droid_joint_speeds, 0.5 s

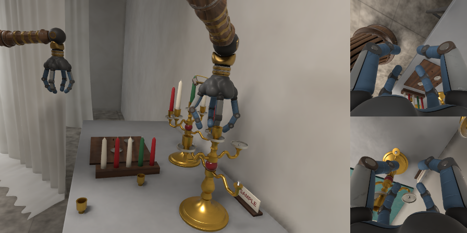R joints 63 89 -105 83 91 -75 66, 713 -520 268, -1 0 -100, 69 -72 -1, 67, tips 0 -43 178, 44 0 178, 0 44 178, -43 0 179. L joints 84 66 -100 132 66 -98 -83, 471 360 259, 0 0 -100, 66 75 0, 59, tips 0 40 179, 39 0 179, 0 -39 179, -39 0 179. Torso joints 465. Camera 93 -936 468, 69 68 -24, 71 -69 11

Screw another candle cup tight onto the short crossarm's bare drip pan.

[0.04, -0.08, -0.16, 0.48, -0.26, 0.13, -0.17, 0.65, 0.000, 0.000, 0.000, 0.000, 0.000, 0.000, 0.000, 0.000, 0.000, 0.000, 0.000, 0.000, 0.00, 0.00, 0.00, 0.00, 0.00, 0.00, 0.00, 0.70, 0.000, 0.000, 0.000, 0.000, 0.000, 0.000, 0.000, 0.000, 0.000, 0.000, 0.000, 0.000, 0.001]
